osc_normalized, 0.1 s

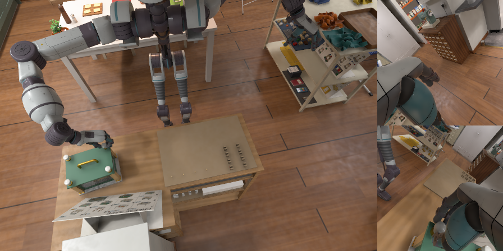R 610 -377 184, -1 -1 -100, -16 99 -1, 19, tips 21 38 153, 34 76 155, 9 77 154. L 267 740 409, 0 1 -100, -38 -92 -1, 119, tips 22 14 152, 30 -130 154, 6 -130 154. Base. Camera 1173 58 1210, -52 3 -86, 12 99 -4

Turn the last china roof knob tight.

[-0.001, 0.003, -0.002, -0.004, -0.001, -0.263, 0.93, 0.000, 0.000, 0.000, 0.000, 0.000, 0.000, 0.000, 0.000, 0.000, 0.000, 0.000, 0.000, 0.000, 0.000, 0.000, -1.00, 0.000, 0.000, 0.000, 0.000, 0.000, 0.000, 0.000, 0.000, 0.000, 0.000, 0.000, 0.000]
